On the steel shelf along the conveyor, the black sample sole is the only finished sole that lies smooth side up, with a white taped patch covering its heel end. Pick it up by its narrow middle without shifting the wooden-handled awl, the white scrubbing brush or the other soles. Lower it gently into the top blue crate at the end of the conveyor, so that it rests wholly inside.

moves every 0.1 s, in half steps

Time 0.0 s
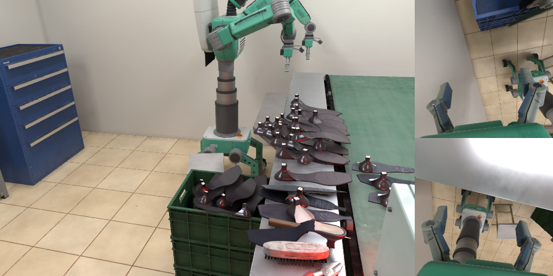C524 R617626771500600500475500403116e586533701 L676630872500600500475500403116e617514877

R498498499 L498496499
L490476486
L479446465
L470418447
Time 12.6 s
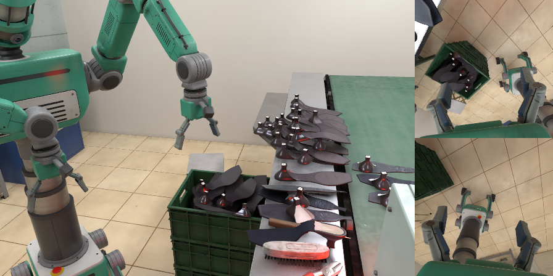C524 R393625431500600500421500438116e328533394 L485604468500600500421500438116e441498518

B556501496
B563502495
B566501495
B568501495
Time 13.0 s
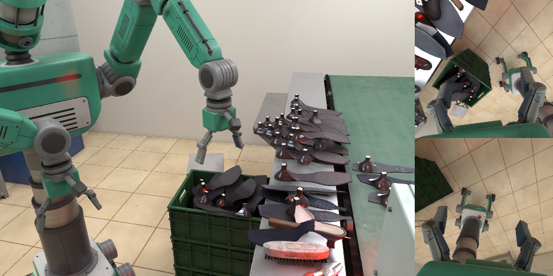C524 R410626408500600500420500439116e341533375 L503605444500600500420500440116e456498498

B566501495
B562502495
B553502496
B544501497
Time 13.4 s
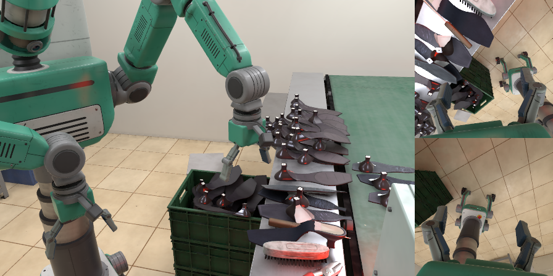C524 R424626388500600500420500441116e355533356 L517605423500600500420500441116e472498477

B532501498
B518500499
hold
hold
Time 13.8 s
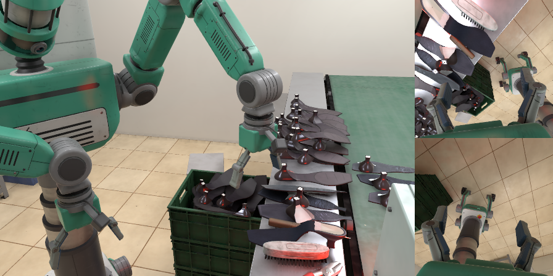C524 R428626383500600500419500441116e360533349 L521605417500600500419500441116e477498469

hold
hold
hold
hold
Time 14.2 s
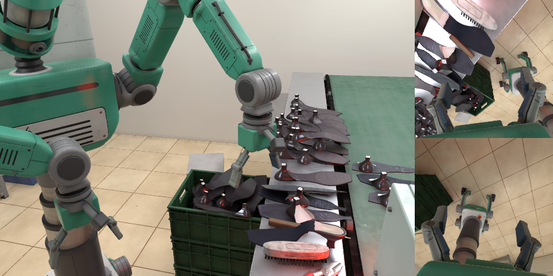C524 R428626383500600500419500441116e360533349 L521605417500600500419500441116e477498470

hold
L509502489500484500476
L521506478500468500460
L528510471500460500460
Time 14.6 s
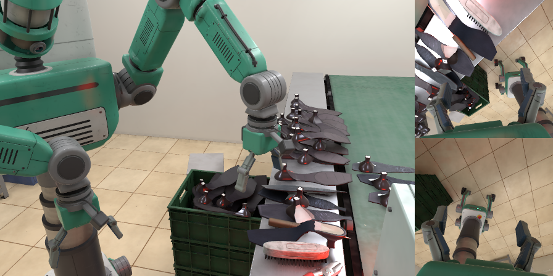C524 R428626383500600500419500441116e360533349 L524606415499600500429500430116e478500467

L527510472500460500460
L527508472499460497460
L529508473499460497460
L527508472500460500474
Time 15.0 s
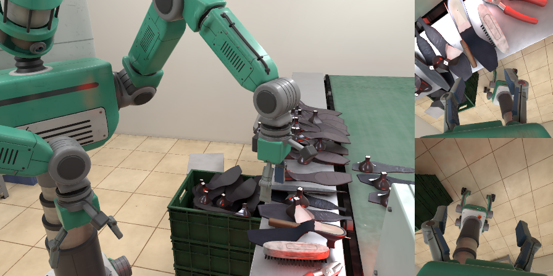C524 R428626383500600500419500441116e360533349 L530608409500600500451500413070e479505459

L526510474500460500500
L526508474498464499500
L525508476499470497500
L517504485499482497500
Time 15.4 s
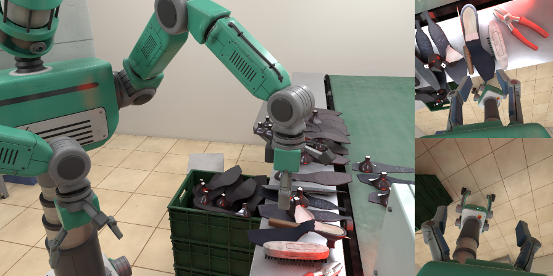C524 R428626383500600500419500441116e360533349 L535611404500600500472500404050e480512453

L504500493500494500500
hold
hold
hold
hold
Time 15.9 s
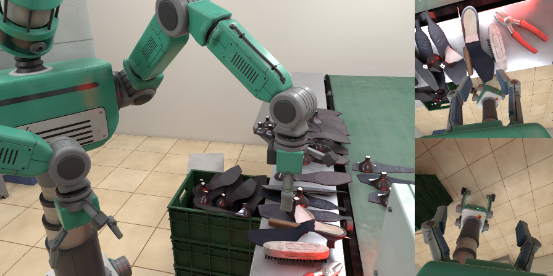C524 R428626383500600500419500441116e360533349 L536611403500600500474500403050e481513452

L522514502
L547532501
L558560502
L555572500
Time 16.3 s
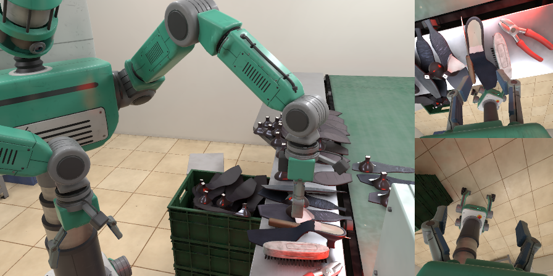C524 R428626383500600500419500441116e360533349 L544618403500600500474500403050e487520451

L532572502499500497500
L513562501
L497544501
L496528500
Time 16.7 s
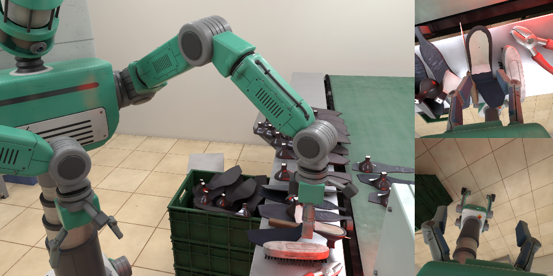C524 R428626383500600500419500441116e360533349 L549630403500600500474500403050e493530448

L496510500
hold
hold
L497496501500500500475
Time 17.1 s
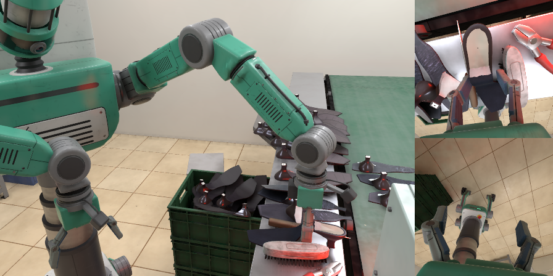C524 R428626383500600500419500441116e360533349 L549633403501600500474500403050e493530448

hold
hold
hold
hold
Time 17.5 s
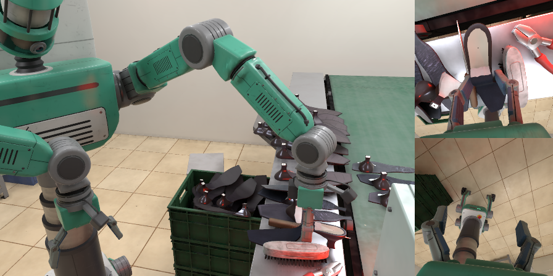C524 R428626383500600500419500441116e360533349 L549633403500600500474500403042e493531448

hold
hold
hold
hold
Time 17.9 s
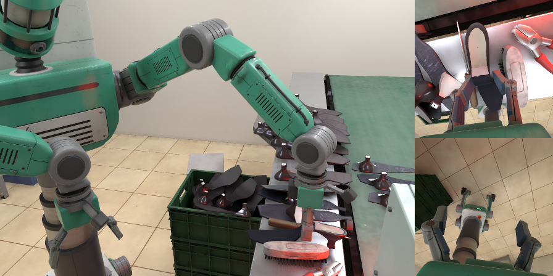C524 R428626383500600500419500441116e360533349 L549633403500600500474500403036e493531448

hold
hold
L497478501
L497458501
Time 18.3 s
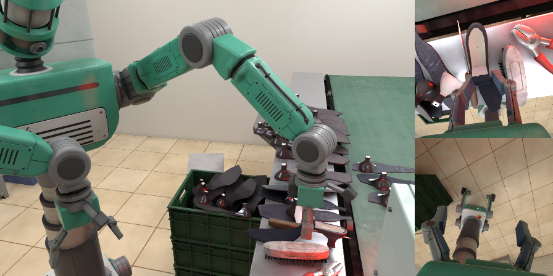C524 R428626383500600500419500441116e360533349 L549633403500600500474500403033e493530448

L497432501
L496418502
L496402502
L497396501
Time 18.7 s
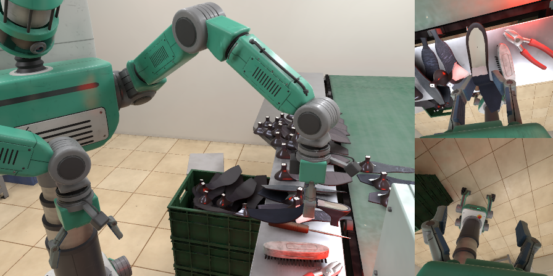C524 R428626383500600500419500441116e360533349 L549615403501600500474500403033e490522451

L497398501
L497414501
L497446501
L497478501
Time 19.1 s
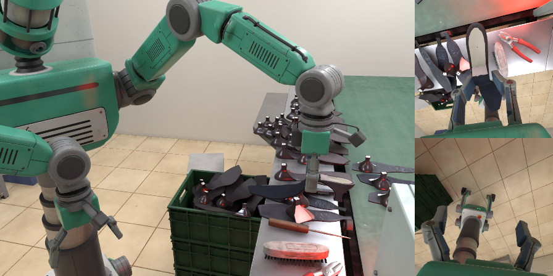C524 R428626383500600500419500441116e360533349 L549601403501600500474500403033e486515454

L497496501
hold
hold
B495500500
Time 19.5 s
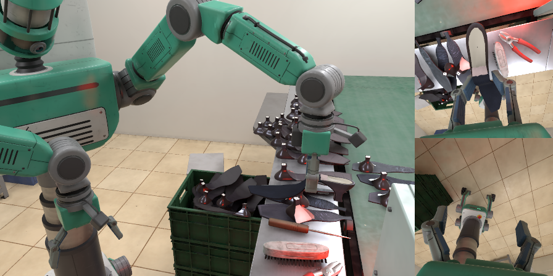C524 R428626383500600500419500441116e360533349 L549601403500600500474500403033e486515454

B486501500
B475502501
B465503501
B456504501
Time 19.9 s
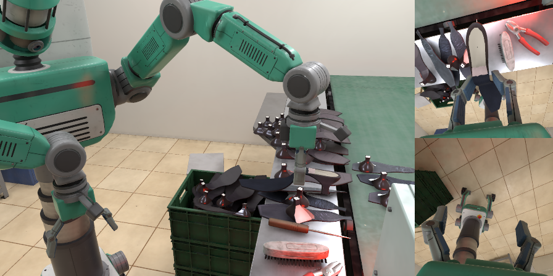C524 R422626393500600500420500441116e356533356 L543601413500600500474500403033e482515462

B448505501
B441506501
B435506501
B430506502
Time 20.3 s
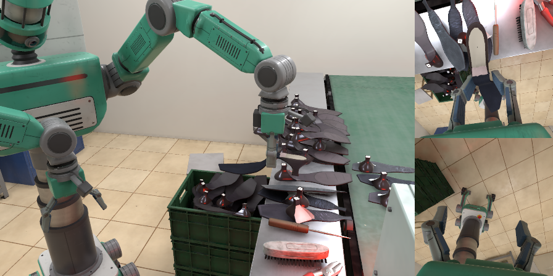C524 R410626414500600500420500440116e344533376 L530601435500600500475500403033e470515482

B428506502
B427506502
B428506501
B430506501
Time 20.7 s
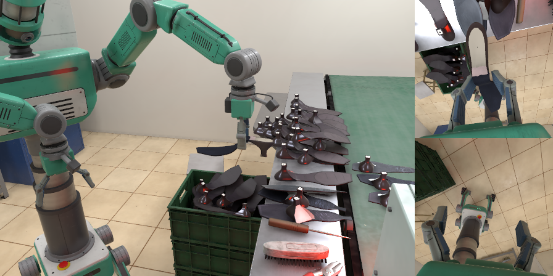C524 R394626440500600500420500440116e329533402 L515601461500600500475500403033e454515508

B434506502
B439505502
B447505501
B455504501
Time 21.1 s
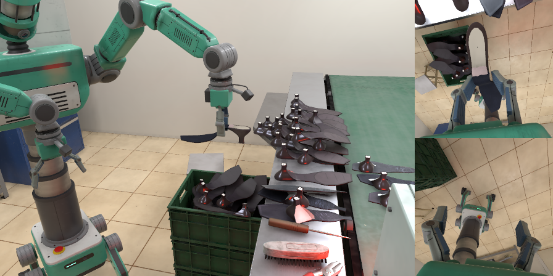C524 R382625461500600500420500440116e316533423 L502600482501600500476500403033e441516530

B463503501
B473502501
B484502500
hold
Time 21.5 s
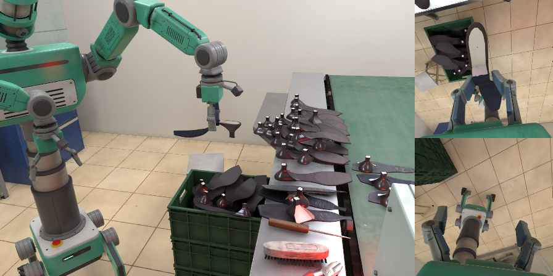C524 R377625469500600500420500439116e310533433 L497600491501600500476500403033e435516540

B497502500
B494505501
B489510502
B484514502
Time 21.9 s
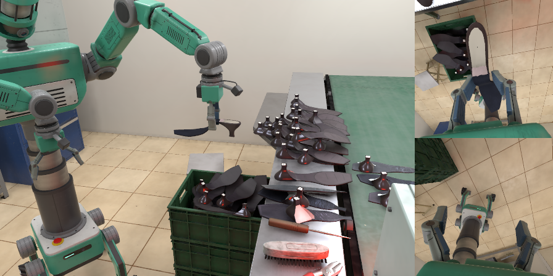C524 R377626472500600500421500439116e310533436 L497600494501600501476501403033e435516544

B480518502
B475522503
B471525503
B467528504
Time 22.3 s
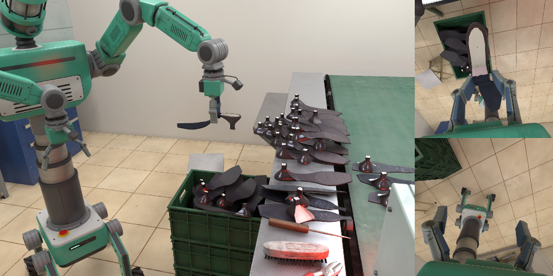C524 R379626487500600500421500439116e312533449 L499601510501600500477501403033e436515558

B464531504
B460535505
B456537505
B453540506
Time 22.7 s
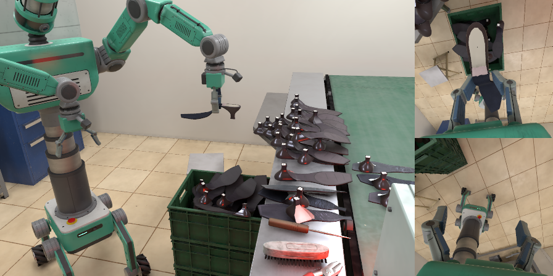C524 R381626510500600500422500437116e315533470 L501601534501600500478501402033e437515580

B450542506
B449545506
B446546506
B444548507
